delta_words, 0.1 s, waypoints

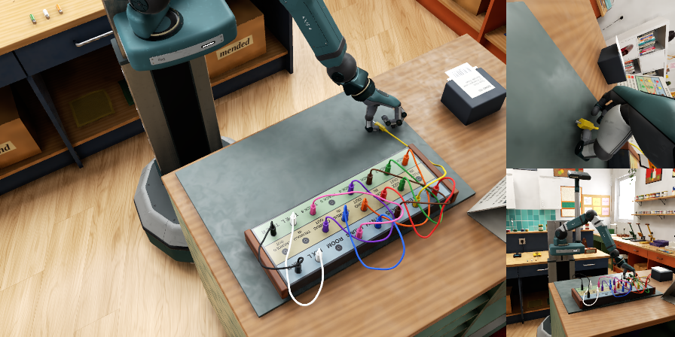R 277 1139 920, 8 90 -43, 98 0 18, 19, tips 17 23 106, 17 71 107, 7 43 75. Base. Camera 1147, -6 81 58, 100 7 0

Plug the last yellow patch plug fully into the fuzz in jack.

R right 29 down 1 away 14 tipaway 6 cw 4 tipleft 1 open 1t500500500i500500500m500500500 B500500500
